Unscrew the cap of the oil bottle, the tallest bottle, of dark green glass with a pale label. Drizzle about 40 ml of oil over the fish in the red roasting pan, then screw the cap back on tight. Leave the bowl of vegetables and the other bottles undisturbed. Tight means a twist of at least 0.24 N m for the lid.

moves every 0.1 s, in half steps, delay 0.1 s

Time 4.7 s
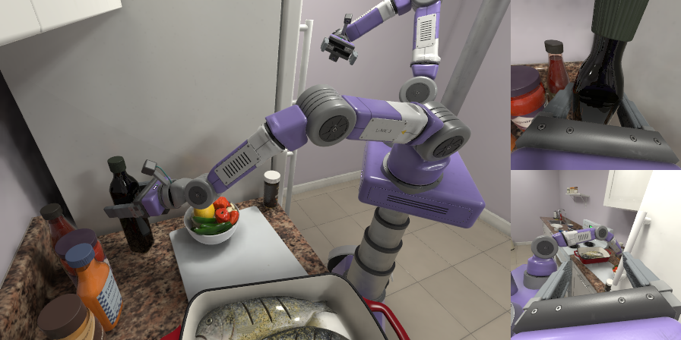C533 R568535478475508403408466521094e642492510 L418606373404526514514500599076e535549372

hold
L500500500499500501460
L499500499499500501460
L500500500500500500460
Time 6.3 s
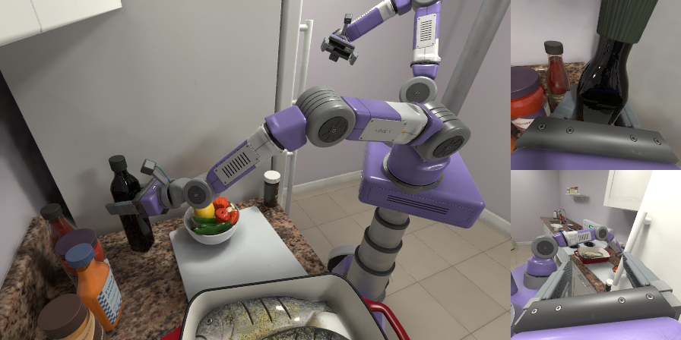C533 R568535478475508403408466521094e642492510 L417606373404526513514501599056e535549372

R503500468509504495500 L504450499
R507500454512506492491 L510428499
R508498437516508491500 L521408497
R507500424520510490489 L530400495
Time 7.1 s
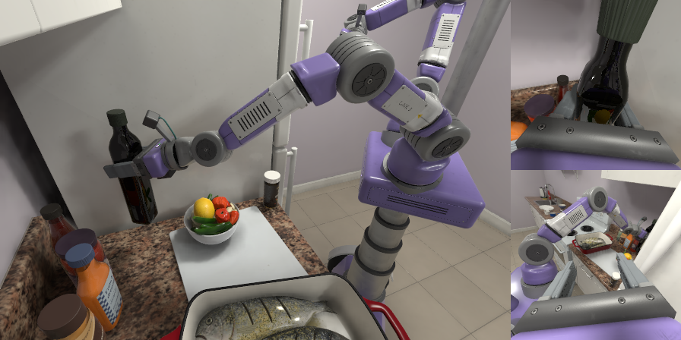C533 R569535453468533411407474524075e658489499 L426576372404527513514500599056e547523370

R488504417522510489500 L578430482493508504500
R481504418522512489497 L592452480488512505500
R473506422520510490500 L599476476485514508500
R466508423519510488497 L602494476485516508500
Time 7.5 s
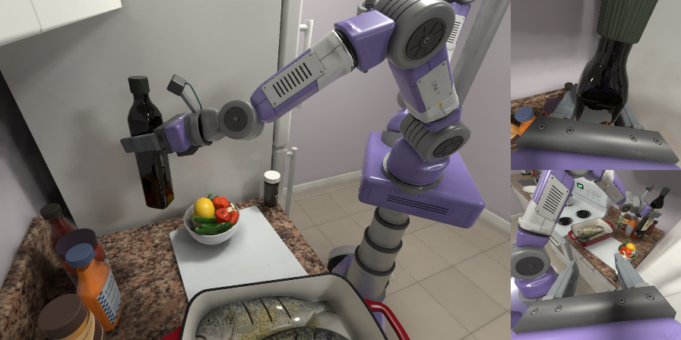C533 R566536435465550421406478527067e658489497 L443561368405525518520506598056e563508366

R461508425518510490500 L603506475484516506500
R458506425516510491500 L605506477484518506500
R455506428516510491500 L606508478483518507500
R453508429516508491495 L607512482483518507500
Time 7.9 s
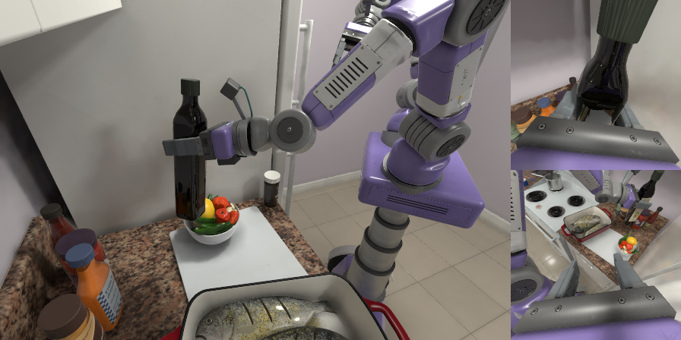C533 R558537418464563431407482531064e641488499 L465561363406523526530518593056e576500364

R450510429516508491500 L605520489483518507500
R449512430518510490500 L605526498481520509500
R450512432518510490500 L603534510481520509500
R453512432516508491495 L599542522480520507500
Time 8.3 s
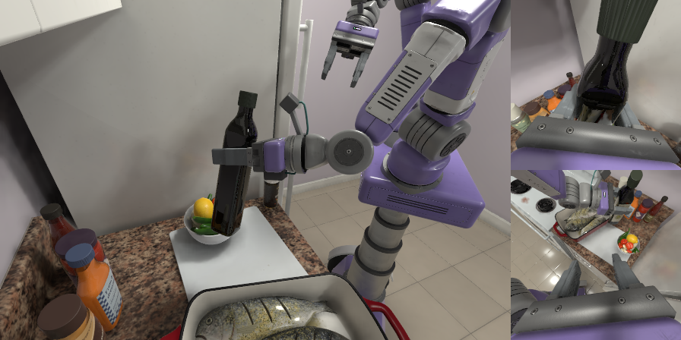C533 R548539402466574442408485535059e619490490 L489565360409521536541532585056e586496363

R453510435516508491500 L592546528480520507500
R456508438516508491500 L582546532483520507500
R462508445513508494500 L559536525487514506500
R471506456510506496500 L537522515490508504500
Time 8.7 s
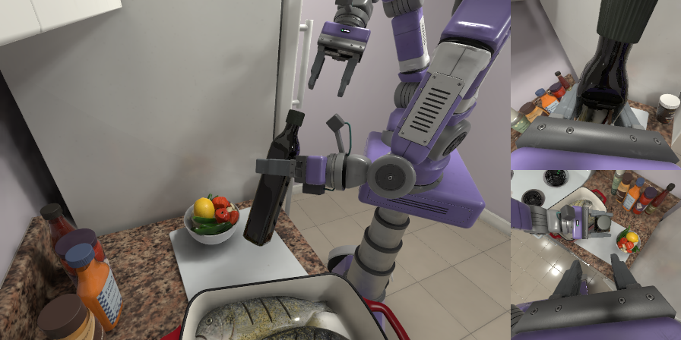C533 R537541387469583454409487538054e604495471 L509575366414522545550546573056e588496361

R482504473507504499500 L519510510
R490502485504502499497
L503498503500502500500
R499500499500500500497 L501498499
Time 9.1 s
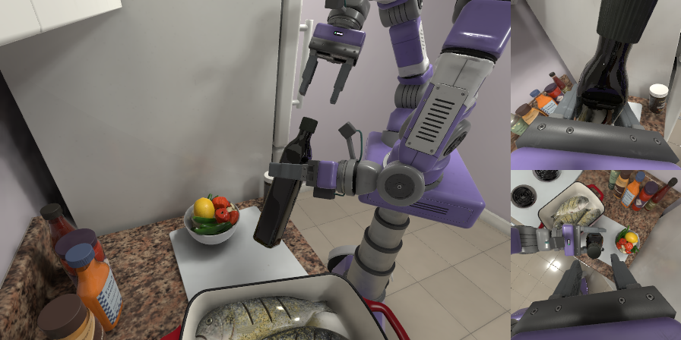C533 R533542380470587460410487541054e599500460 L514578368415523547552550569056e587497361

L501498499499500501500
hold
hold
hold
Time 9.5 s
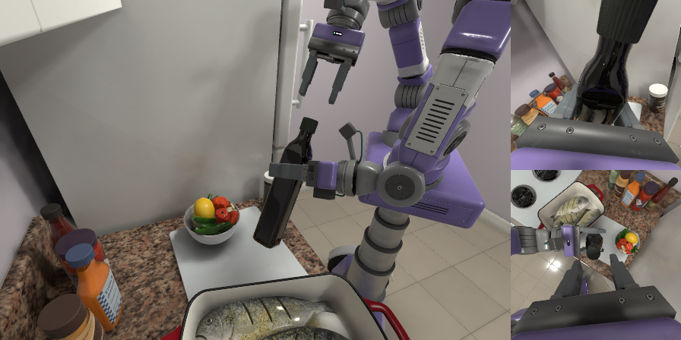C533 R532542380470587460410487541051e599500460 L514578368415522548552550569056e587497361

R499508496
R496520490
R491538481
R487548474
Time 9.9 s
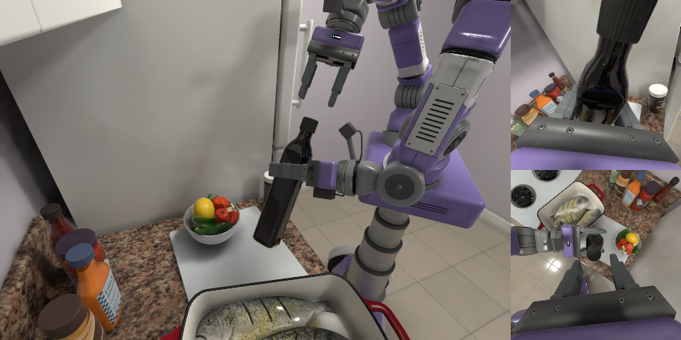C533 R532545379470587460410487541051e598501459 L514578368415522548552550569056e587497361

R487546477
R490536482
R491528487
R492524488
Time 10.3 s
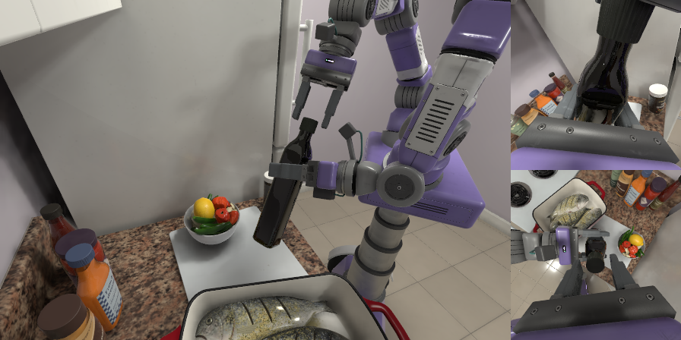C533 R529554374470587461410487541051e595505455 L514578368415522548552550569056e587497361

R495518491
R498512494
hold
hold
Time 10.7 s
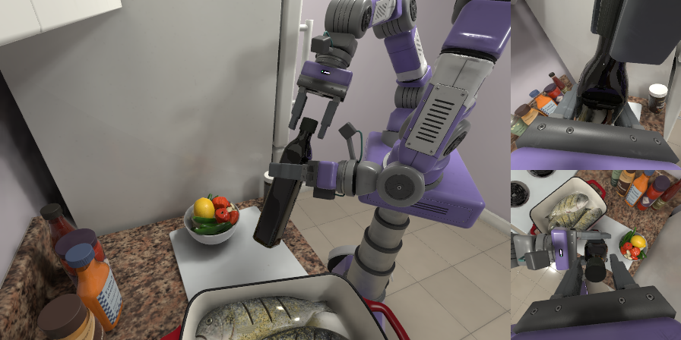C533 R528558372470587460410487541051e593507453 L514578368415522548552550569056e587497361

R501498501500500500460
R500500500500500500460
R500500500500500500460
hold
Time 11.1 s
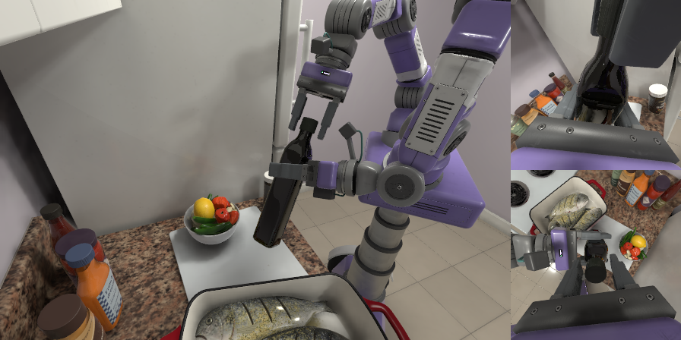C533 R528559372470587460410487541051e593507453 L514578368415522548552550569056e587497361

R501498501500500500462
hold
hold
hold
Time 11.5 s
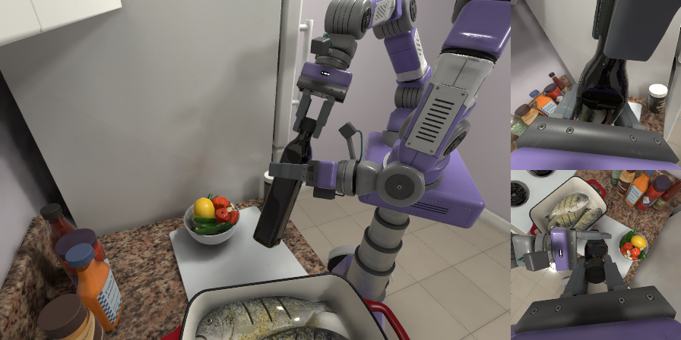C533 R528559372470587461410487541031e593507453 L514578368415522548552550569056e587497361

hold
hold
hold
hold
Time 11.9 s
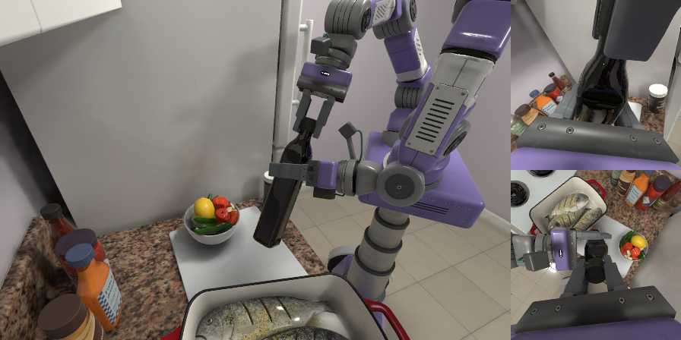C533 R528559372470587461410487541031e593507453 L514578368415522548552550569056e587497361

hold
R501498501
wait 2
R501498501513460518500
R501496501528420537500e482510516
R501496501533404543500
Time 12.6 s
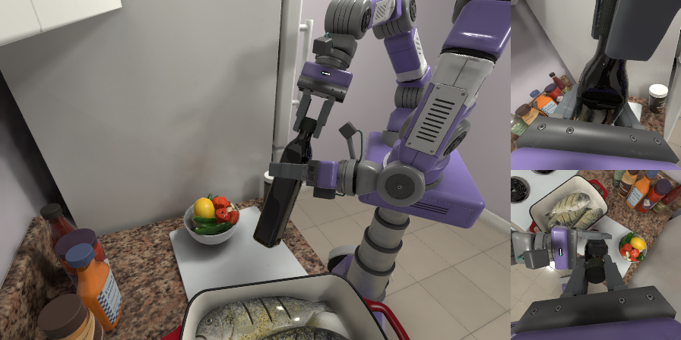C533 R528559372470587460406481530031e593507453 L514578368415522547551550570056e587497361

R501498501533402543500
R501496501533404543500
R501498501533406543500
R501498501533406543500
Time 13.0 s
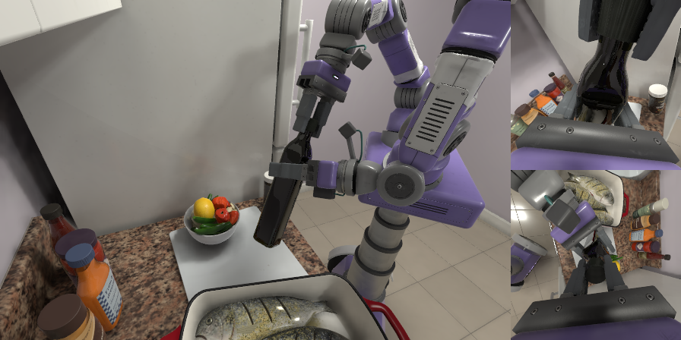C533 R528558372470587461424453455031e589510456 L514578368415523548552549569056e588497361

R501498501532406542500
R501496501532404542500
R501496501533404543500e482514513
R503496500533406543500
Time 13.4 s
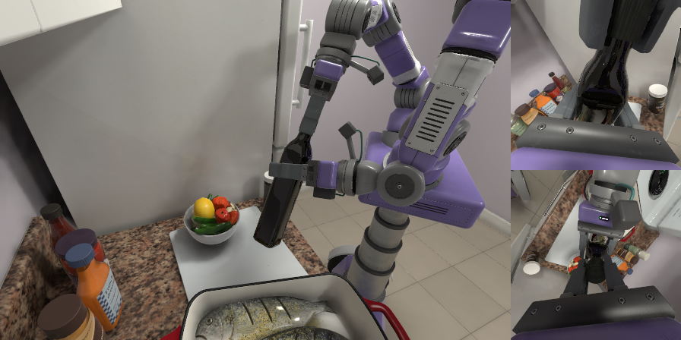C533 R528558372470587460491456410031e586512458 L514578368415523548552549569056e588497361

R501498501533406543500
R501498501533404543500
R501496501532404542500
R501496501532406542500
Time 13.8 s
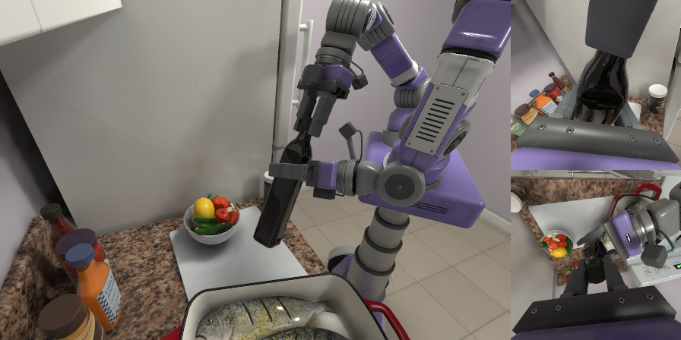C533 R528558372470587461565488425031e583514460 L514578368415523548552549569056e587497361

R501498501531406544500e487514506
R503498500531406544500
R501496501533406543500
R501496501533404543500
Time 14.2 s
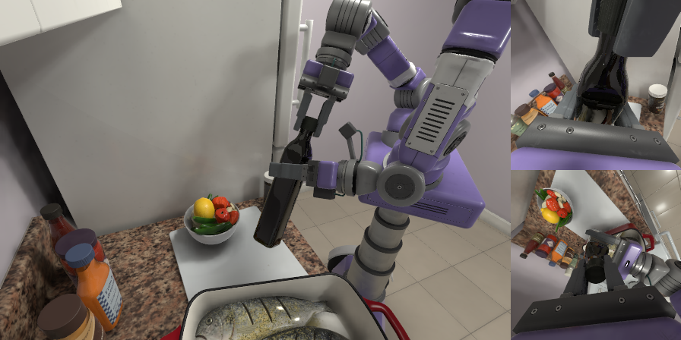C533 R528558372470587460595528488031e580517461 L514578368415522548552549569056e587497361

R501496501530412540500
R501498501518446524500
R503498500505480509500
hold
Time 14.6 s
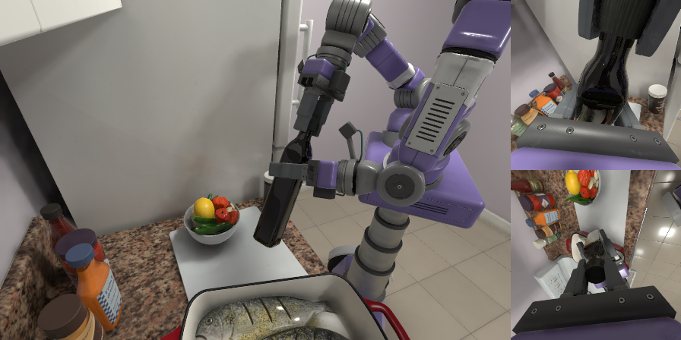C533 R528558372470587461574547548031e579519461 L514578368415522548552549569056e588497361

R501498501500500500500
R501498501503496503500
R501498501512466516500e493508501
R501498501522434528500
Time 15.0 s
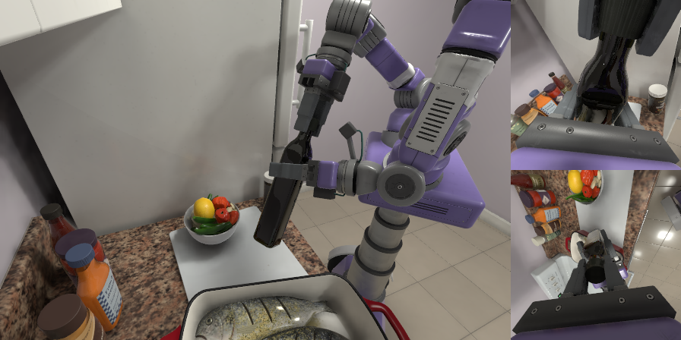C533 R528558372470587461571548551031e579519461 L514578368415522548552549569056e588497361

R501498501526420536500
R503498503528418537500
R503498503528418537500
R501498501526424536500
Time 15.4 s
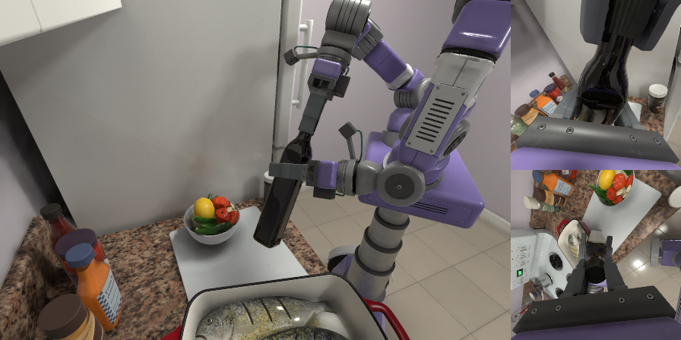C533 R528558372470587460519546587031e577521462 L514578368415523548552550569056e587497361

R501496501517454522500
R503492503e497504503
R503494503500498500500
hold
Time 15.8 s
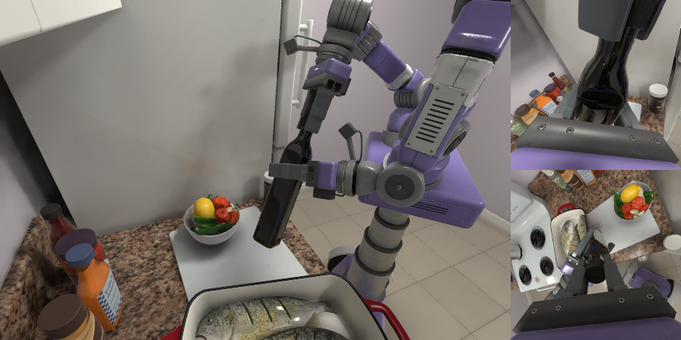C533 R528556373470587461479534592031e576522462 L514578368415522548552550569056e587497360

hold
hold
hold
R505488506
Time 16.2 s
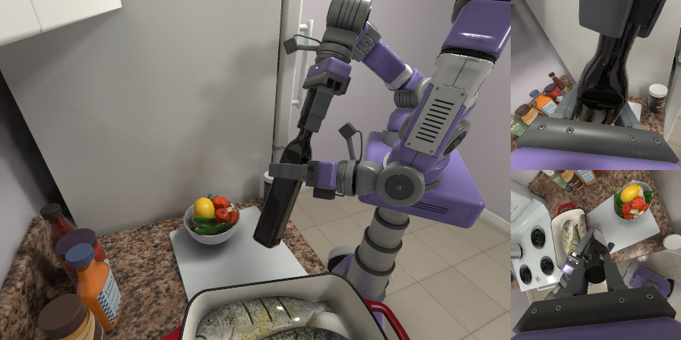C533 R528557373470587460479535592031e576523462 L514578368415522548552550569056e587497360

R509478510
R512468516
R513464518
R511470512 L502498496501498499500
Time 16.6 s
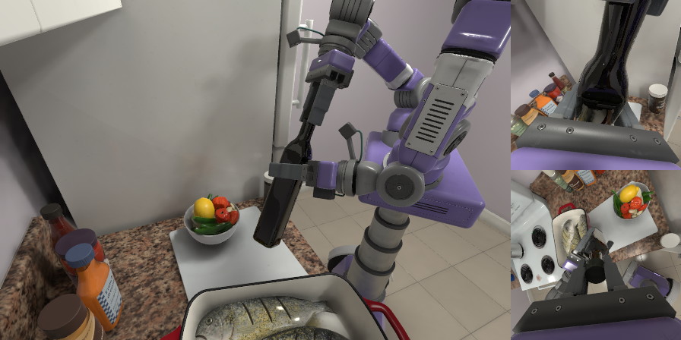C533 R530552375470587460480535592031e577520464 L514578368415522548552550569056e587497360

R507482507 L502496490507496496500
R503492503 L503494482515492492500
L504494475521490487500
L505494472524488484500
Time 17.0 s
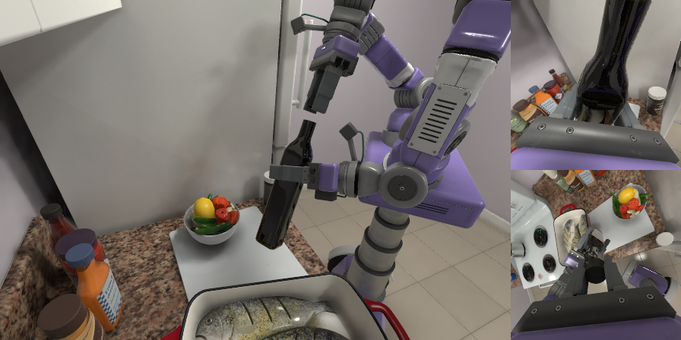C533 R531548377470587461480535592031e579518465 L514578366415523547552543574056e588497360

L506492471526488485500
L505494472528488486500
L500496470528486486500
L497498473528486486500
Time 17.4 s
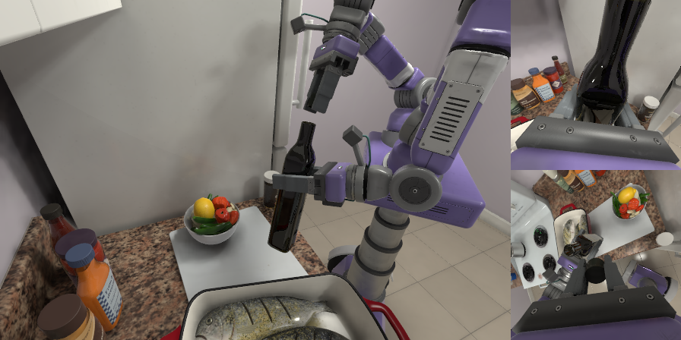C533 R531548377470587460480535592031e579518465 L515577359413524544549519585056e589497360

L496498474529488488500
R501498501 L494500476531488486500
L494504476531488486500
L492504475530488489500
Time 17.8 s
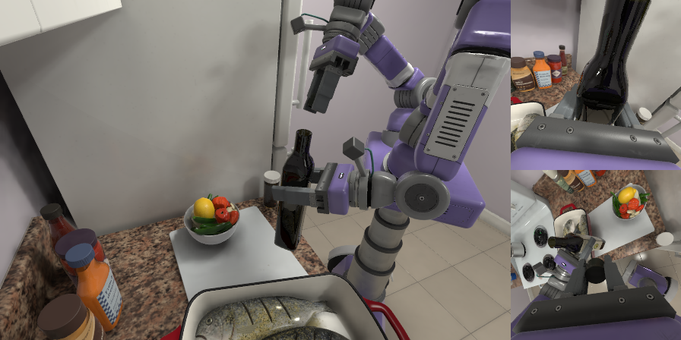C533 R531548377470587460480535592031e579518465 L514577353412524541541493591056e587498359

L489506475532490491500
L487506477533490489500
L487508479532488488500
L486508481530488489500
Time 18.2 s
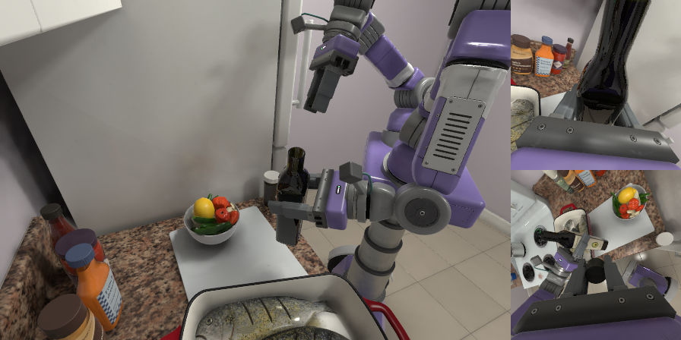C533 R531548377470587460480535592031e579518465 L512579348411522540532468589056e583501356

R501500501 L487510482532490491500
L488514484535490491500
L490516485535490491500
L491520490535492491500
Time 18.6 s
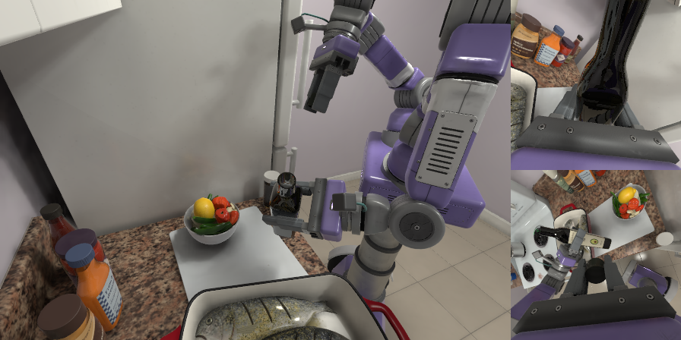C533 R531548377470587460480535592031e579518465 L508582344409519537521444580056e579505353

L493524493535492491500
L495526497535494491500
L497530503535494491500
L499536508534494494500
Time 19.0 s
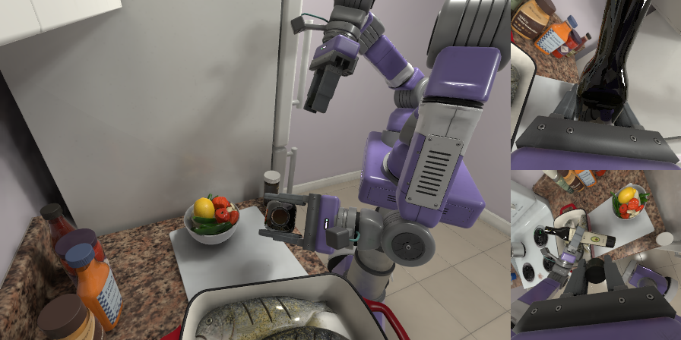C533 R531548377470587460480535592031e579518465 L506588342408516537512424564056e575511349

L502540511536496495500
L503542513536496495500
L502540514534498494500
L502534514530498495500
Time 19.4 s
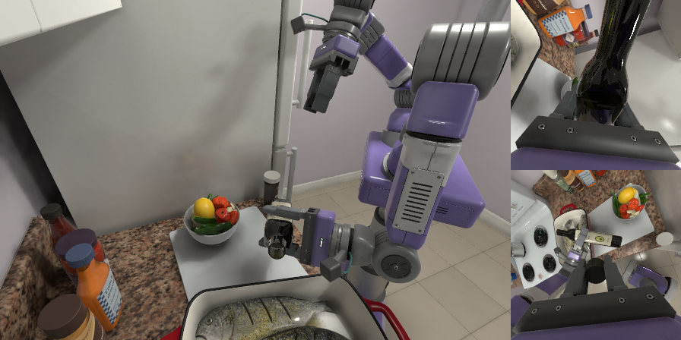C533 R531548377470587460480535592031e579518465 L506597344408510537507409542056e569519344

L502526511523498496500
L502518509516500497500
L501508504510500499500
L501502501
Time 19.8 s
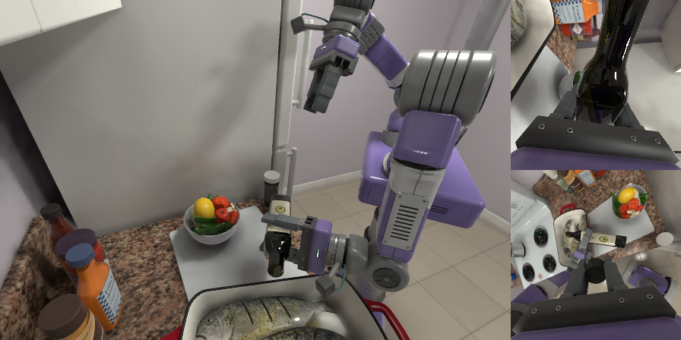C533 R531548377470587460480535592031e579518465 L507603347408507537503403526056e566526341

hold
hold
hold
L501498501509500498500
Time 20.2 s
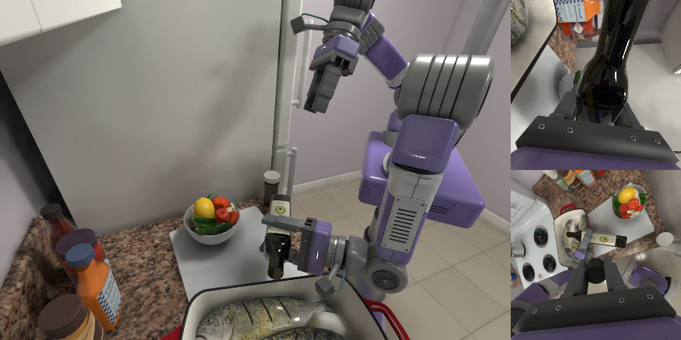C533 R531548377470587460480535592031e579518465 L507604347407506537503403525056e566527341

L503500503514500498500
L501498504516500500500
L500498503517500498500
L500496503517500498500
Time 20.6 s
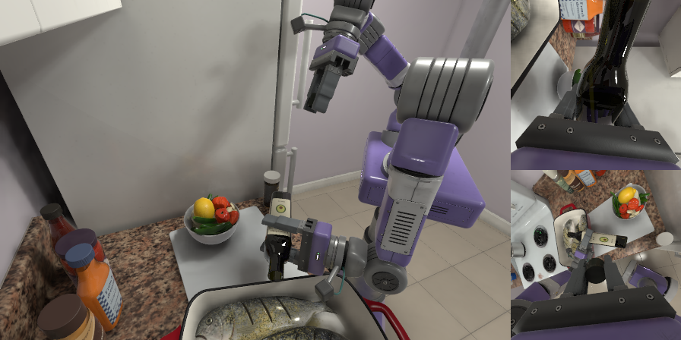C533 R531548377470587460480535592031e579518465 L507604347407504538502402517056e566528340

L503496503514500498500
L503496500514500498500
L504498499511500498500
L507498496507500499500
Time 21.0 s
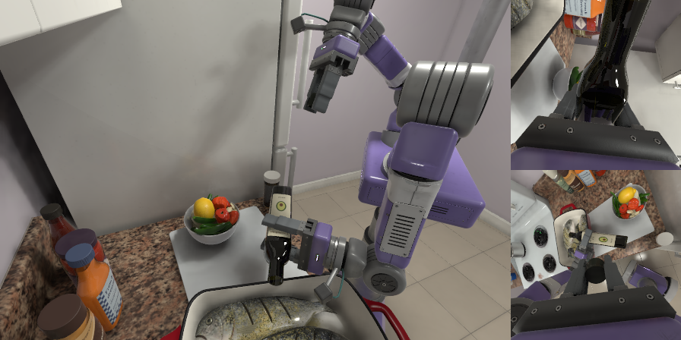C533 R531548377470587460480535592031e579518465 L507604347408502538501400507056e566529339

L513496494506500500500
L515496492
L513498491
L512498489
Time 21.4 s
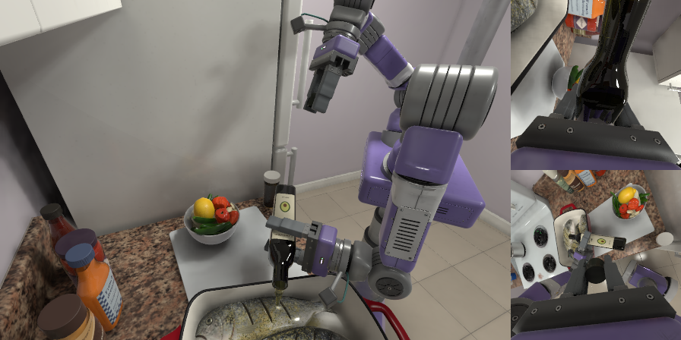C533 R531548377470587460480535592031e579518465 L509604346408501538501400504056e567530338

L513498488504500499500
L515498487
L514498485
L511498485
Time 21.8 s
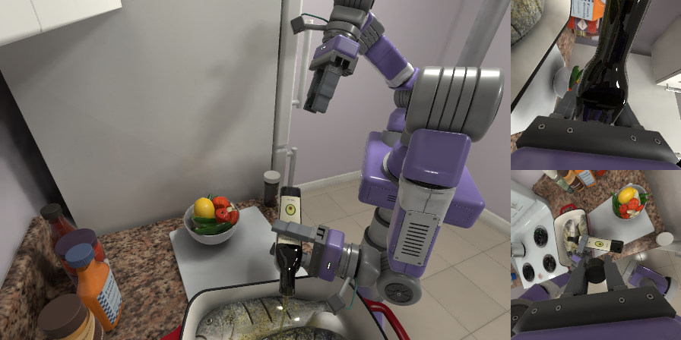C533 R531548377470587460480535592031e579518465 L512604343408501538500400502056e568530337

L509498486
L508498485
L507496483
L505496482
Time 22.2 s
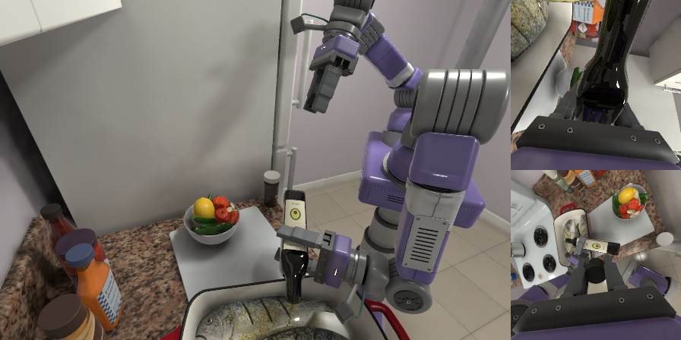C533 R531548377470587460480535592031e579518465 L514604340408501538500400502056e569531336

L505498482
L503500482
L500498482
L498496480
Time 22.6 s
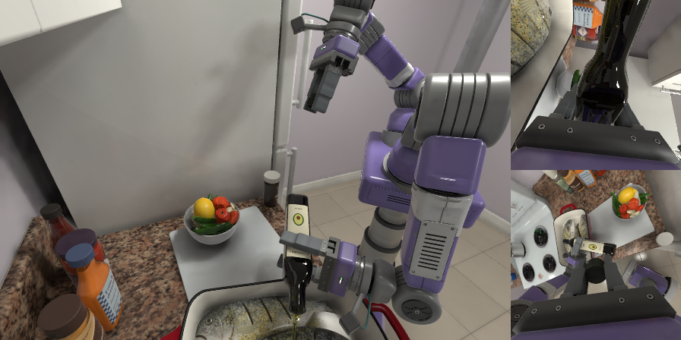C533 R531548377470587460480535592031e579518465 L515604336408501538500400502056e570532335

L496496480503500500500
L494498481
L494498481
L493498480
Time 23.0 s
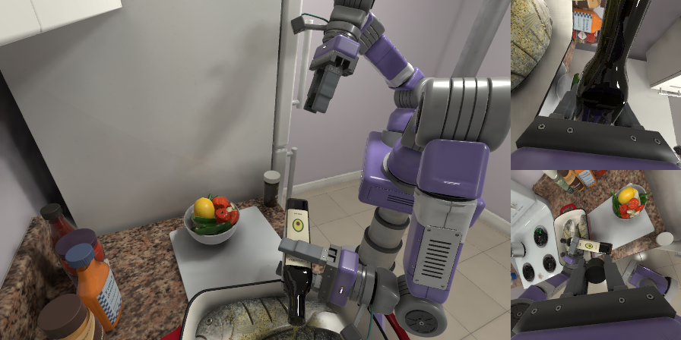C533 R531548377470587460480535592031e579518465 L514604331408500538500400502056e571533334

L491498481
L490498482
L490498482
L491498484493498501500
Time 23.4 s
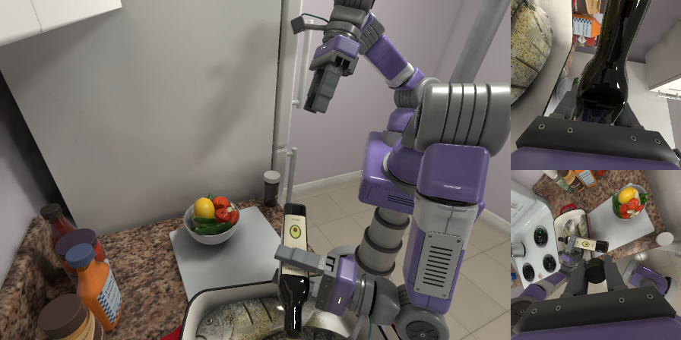C533 R531548377470587460480535592031e579518465 L512604326408500538500400502056e570535333

L491498484483498502500
L490498485480500502500
L491498487483500502500
L495498491486500502500
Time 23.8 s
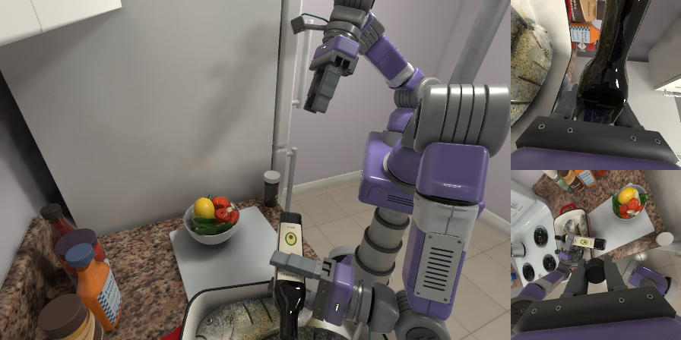C533 R531548377470587460480535592031e579518465 L510604323407503538502401513056e570535333

L499498496490500501500
L501496499493500501500
hold
L500496500500500500500
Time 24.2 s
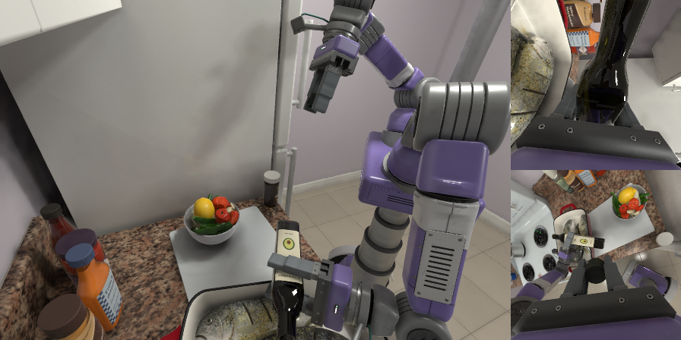C533 R531548377470587460480535592031e579518465 L509604322407506537503403523056e570534334

hold
hold
hold
hold
